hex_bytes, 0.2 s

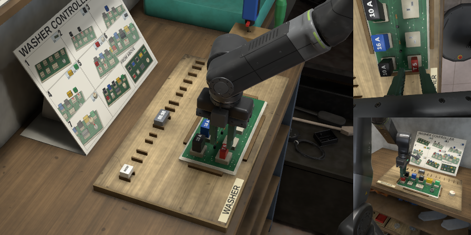R 103 818 863, 0 100 0, 93 1 -37, 27. Base. Camera 918, 0 66 75, 100 0 0

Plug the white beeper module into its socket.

6E665374A800800800A82800800800
